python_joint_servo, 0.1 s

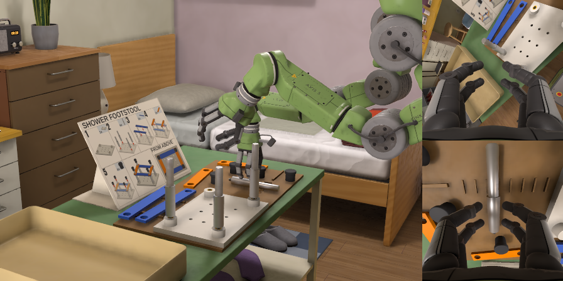R joints 24 4 48 37 145 109 43, 510 -390 57, -1 0 -100, 21 98 0, 34, tips 18 -25 147, 18 25 146, -18 25 146, -18 -25 146. L joints -17 -52 96 74 28 -93 65, 521 62 312, 61 -19 -77, -76 -40 -51, 32, tips 19 24 146, 18 -24 146, -18 -24 147, -18 24 146. Torso joints 825. Base. Camera 141 1481 741, 25 -93 -29, -97 -26 1
right.servo_j([0.422, 0.067, 0.842, 0.651, 2.531, 1.903, 0.745])
right.gripper.move(0.034)
right.move_thumb(0.018, -0.025, 0.147)
right.move_index(0.018, 0.025, 0.146)
right.move_middle(-0.018, 0.025, 0.146)
right.move_ring(-0.018, -0.025, 0.146)
left.servo_j([-0.294, -0.901, 1.680, 1.284, 0.494, -1.632, 1.132])
left.gripper.move(0.032)
left.move_thumb(0.019, 0.024, 0.146)
left.move_index(0.018, -0.024, 0.146)
left.move_middle(-0.018, -0.024, 0.147)
left.move_ring(-0.018, 0.024, 0.146)
torso.move(0.825)
base.move(0.000, 0.000, 0.000)

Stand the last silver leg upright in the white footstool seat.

right.servo_j([0.418, 0.094, 0.783, 0.640, 2.560, 1.843, 0.775])
right.move_thumb(0.018, -0.024, 0.147)
left.servo_j([-0.294, -0.902, 1.681, 1.285, 0.495, -1.632, 1.132])
left.move_index(0.018, -0.024, 0.147)
